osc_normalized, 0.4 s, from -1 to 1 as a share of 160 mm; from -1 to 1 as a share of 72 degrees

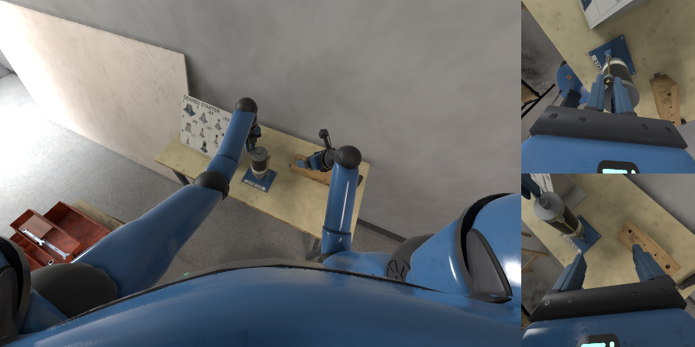R 524 -233 292, 56 22 -80, 40 -92 2, 80. L 644 4 241, 0 0 -100, 40 -92 0, 17. Base. Camera 97 -5 922, 51 -4 -86, -7 -100 0

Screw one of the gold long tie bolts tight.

[0.000, 0.000, 0.000, 0.000, 0.000, 0.000, -0.70, -0.004, 0.000, 0.004, 0.000, 0.000, 0.663, 0.64, 0.000, 0.000, 0.000]
